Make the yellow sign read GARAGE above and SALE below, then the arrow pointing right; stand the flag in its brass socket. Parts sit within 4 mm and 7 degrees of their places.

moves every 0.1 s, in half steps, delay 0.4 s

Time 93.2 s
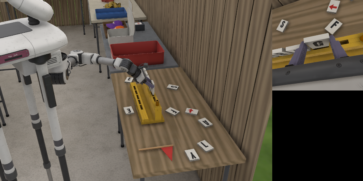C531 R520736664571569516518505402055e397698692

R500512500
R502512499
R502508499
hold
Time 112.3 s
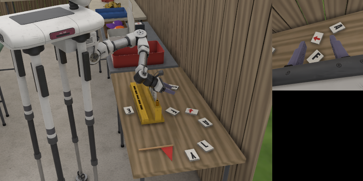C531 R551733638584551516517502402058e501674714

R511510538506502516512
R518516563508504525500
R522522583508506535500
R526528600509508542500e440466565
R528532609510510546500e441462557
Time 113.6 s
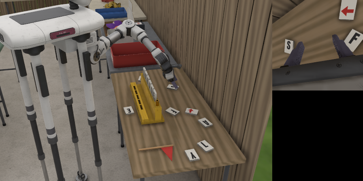C531 R562746685539591516493520402070e481664737

R522538599496516542500
R519534588495514535500
R516530572497512528500
R513528557498510523500
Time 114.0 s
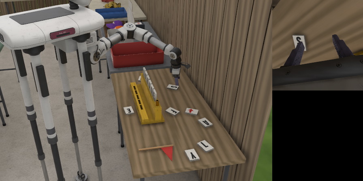C531 R568755709507599513474514404070e486673734

R508524535499506514500
R503520519499504506500
R499512508501502502500
hold
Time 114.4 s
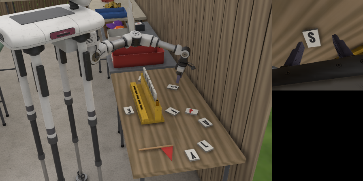C531 R571762726482598509463502407070e496684724

hold
hold
R497522505
R492548512
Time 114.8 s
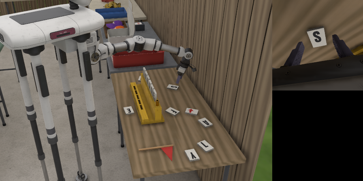C531 R572766730478597509461500408070e498687721

R489564512
R491562510
R492550506
R495538504
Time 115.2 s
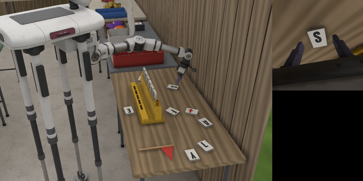C531 R571769731478597510461500408070e497690721

R498520501
hold
hold
R500498500500500500475
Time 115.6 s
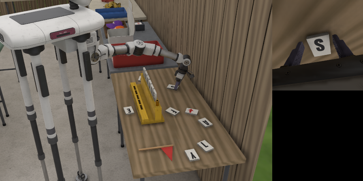C531 R569781733478597509461500408070e497696720

hold
R500500500
hold
hold
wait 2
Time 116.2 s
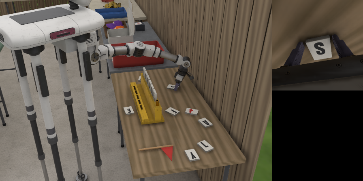C531 R569783733478597510461500408070e497697720

hold
R500484500
R500466500
R494458499
R490462498
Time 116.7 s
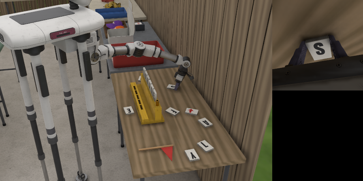C531 R569783733478597510461500408055e497697720

R492476499
hold
hold
hold
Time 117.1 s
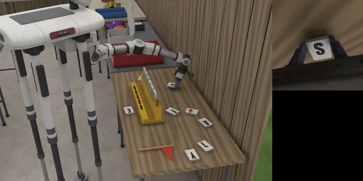C531 R568776733478597510461500408055e495691724

hold
hold
B499498500
B497494500
B495489500
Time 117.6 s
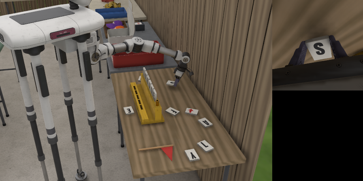C531 R568774733478597509461500408055e495690724

B493485501
B491481501
B489477501
B487473501
B485470501
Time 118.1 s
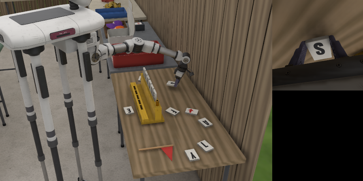C531 R568774730478597509461500408055e496691722

B484467501
B483464501
B482461501
B481459501
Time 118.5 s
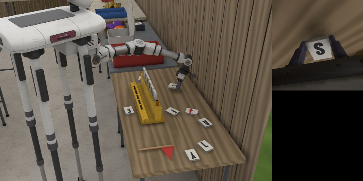C531 R571774719478597509461500408055e499691708

B480458501
B480457501
B479457502
B479456502
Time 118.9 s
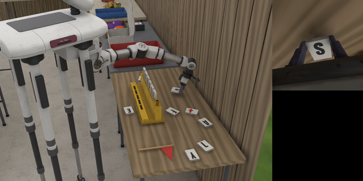C531 R575774702478597509461500408055e503690691

B479456501
B480457501
B480458501
B481460501
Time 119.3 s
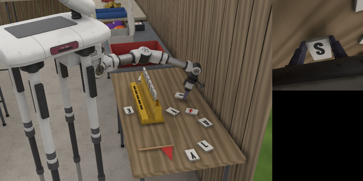C531 R580774683478597509462500408055e508691671

B482462501
B483464502
B484467502
B486470501
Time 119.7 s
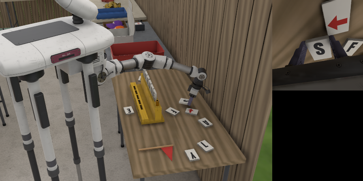C531 R585774663478597509462500407055e513691652

B488473500
B489477500
B491481501
B493485501
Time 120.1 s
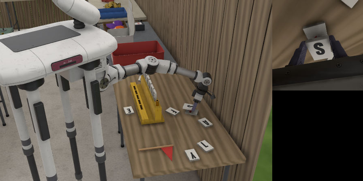C531 R589774648478597509462500407055e517690637

B495489500
B497494500
hold
hold
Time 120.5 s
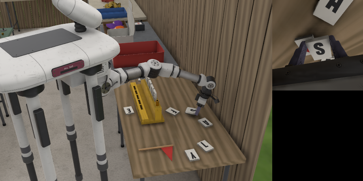C531 R592774638478597509463500407055e520690628

hold
hold
hold
R495478504500500497500
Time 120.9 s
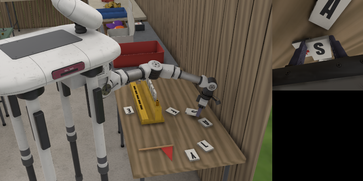C531 R593774636478597509463500407055e520690626

R488456510501498494500
R469442528503496487500
R451440544505494478500
R432432556505492472500
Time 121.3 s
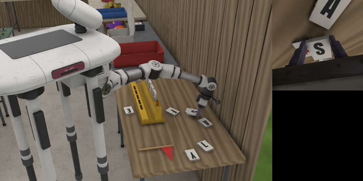C531 R592774636478597509463500407055e519689628

R423428561504490468500
R422426565505490465500
R423426564503490466500
R422426562503492466500
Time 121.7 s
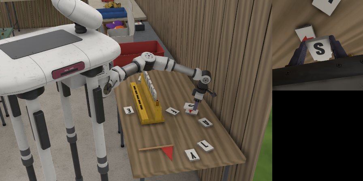C531 R584762643490599512466508406055e501676644

R420426564503492466500
R419426565500492466500
R420426564499490464500
R420428566499492464500
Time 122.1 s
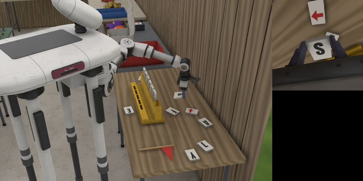C531 R567746656515598515477518405055e469663656

R418432568499492464500
R414444569498492463500
R410458570496492461500
R405476574497492459500
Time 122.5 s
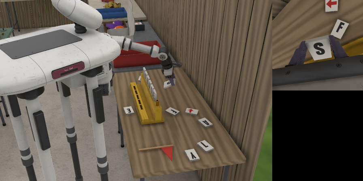C531 R550729669539590518489524404055e435658655

R404488575495494457500
R404498575493494457500
R407508572492496460500
R413538564495496463500
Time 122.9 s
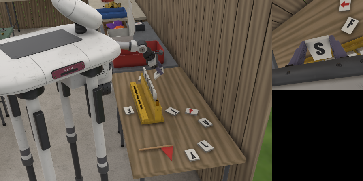C531 R531718684562576520501524403055e405669647

R424570555495498465500
R433588551493498470500
R436594548494500474500
R441588541495500475500
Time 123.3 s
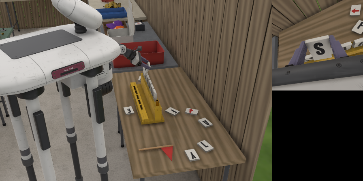C531 R510718700582554520512518402055e388698635

R450578537496500477500
R462564532497500484500
R472554526497500490500
R484540518
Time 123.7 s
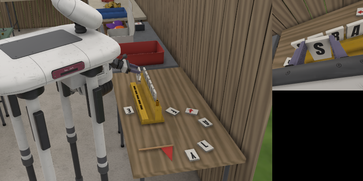C531 R495736710592535519516510402055e392726625

R492526512500500497500
R498512507
hold
hold
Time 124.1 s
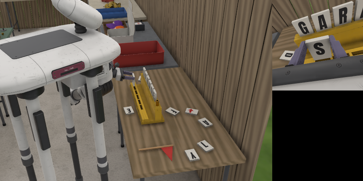C531 R487750717595525518517506402055e398735623

hold
hold
hold
R498500501
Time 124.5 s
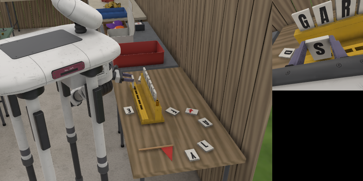C531 R487752718595524518517506402055e399736624

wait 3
R507502499500498500500
R513506500
R514508498
R512508498
R509508498
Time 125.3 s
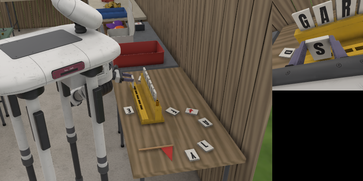C531 R487752718595524518517506402055e399736624

R507508499
R504508499
R502510499
R500512500
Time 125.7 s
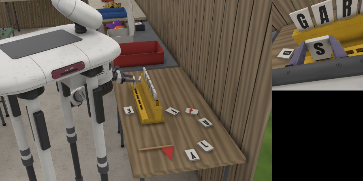C531 R490754718595524519518506402055e400737624

R502512499
R502508499
hold
R499500498500500500500
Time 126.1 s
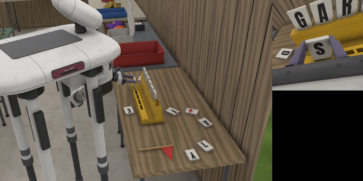C531 R490755718595524519518506402055e401737624

hold
R500502500
R501508502497500500500
R500514503494500499500
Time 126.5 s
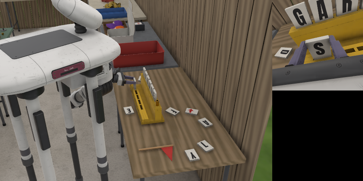C531 R490757718595524519518507402055e401738623

R500516503494500499500
R500514503496500498510
R500508503497500500503
hold
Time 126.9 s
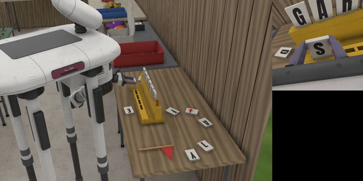C531 R490758718595524519518506402055e402738623

hold
hold
R500500500
hold
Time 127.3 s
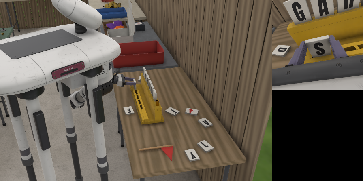C531 R490760718595524518518503402055e403739624

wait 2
R479494497
R465486490501500502500
R481468474506500508500
R512450459513502515512
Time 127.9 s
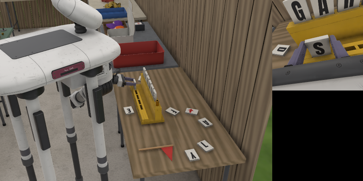C531 R490761718595524519518503402058e403739624

R545436444516502523500
R568428438519502529500
R578426435520504530500
R580426436521506529500
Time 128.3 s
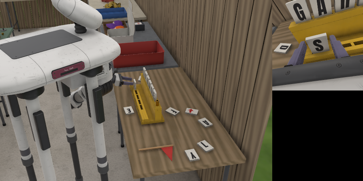C531 R487756714594528519518507402058e396736620

R580426436520508530500
R583430434518508532500
R587450430520510533500e535384567
R592476423520512533500
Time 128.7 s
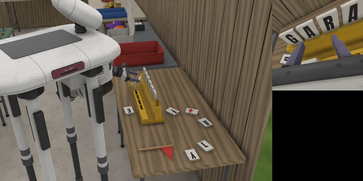C531 R501740701587544523513524404070e387717626

R597502422519512536500
R597520422518512537500
R594530422517514536500
R591536422517516536500
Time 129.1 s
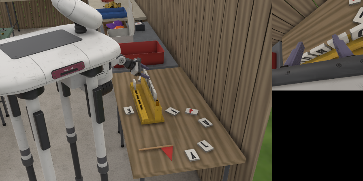C531 R520728686576560524498540408070e394691640

R593538420515518537500
R593540420512518537500
R593538420509520536500
R591540419509520536500
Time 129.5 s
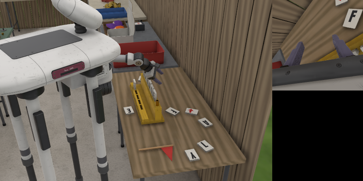C531 R540733669560576526476548415070e420680655

R591540419509522536500
R590540417507522536500
R590540417504522536500
R590540417501522536500
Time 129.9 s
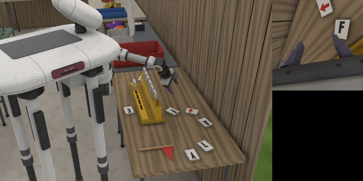C531 R560742653541587526452545425070e456674659

R588542419501524536500
R587540420500524534500
R581536425498522533500
R572534433497518528500
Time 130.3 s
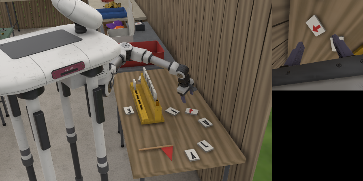C531 R580751636520595525430532436070e491675650

R559530446497516521500
R545526460497512515500
R528524477499508511500
R515522490
